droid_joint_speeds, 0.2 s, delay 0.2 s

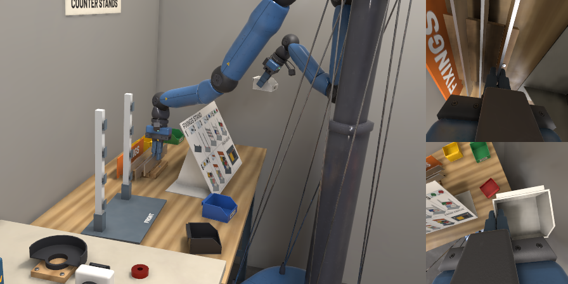R joints 8 -12 138 13 -99 -20, 423 -216 335, 47 15 -87, 29 -96 -1, 7. L joints 6 25 47 -9 -76 -63, 533 295 64, -9 15 -99, -87 -49 0, 8. Torso joints 831. Base. Camera -751 1467 695, 62 -73 -30, -74 -66 8

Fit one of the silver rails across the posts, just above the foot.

[0.00, 0.00, 0.00, 0.00, 0.00, 0.00, 1.00, 0.00, -0.04, 0.16, 0.00, -0.12, -0.02, 0.99, 0.000, 0.000, 0.000, 0.00]
